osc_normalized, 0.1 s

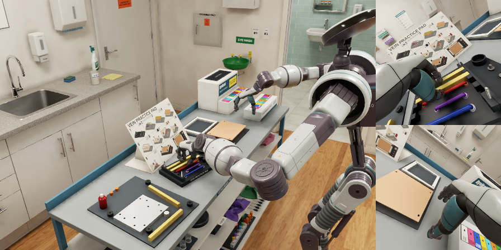R 632 -272 131, 0 0 -100, 100 -1 0, 100, tips 22 -2 153, 30 119 155, 6 119 154. L 709 349 63, 26 -8 -96, -93 24 -27, 22, tips 21 -36 153, 34 -79 155, 9 -79 154. Base. Camera -117 1633 1023, 48 -76 -44, -85 -52 -3

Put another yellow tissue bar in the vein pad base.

[0.000, 0.000, 0.000, 0.000, 0.000, 0.000, -0.68, 0.000, 0.000, 0.000, 0.000, 0.000, 0.000, 0.000, 0.000, 0.000, -0.003, 0.001, 0.054, 0.000, 0.000, 0.000, 0.56, -0.001, 0.012, 0.000, 0.000, 0.000, 0.000, 0.000, -0.007, 0.000, 0.000, 0.000, 0.000]
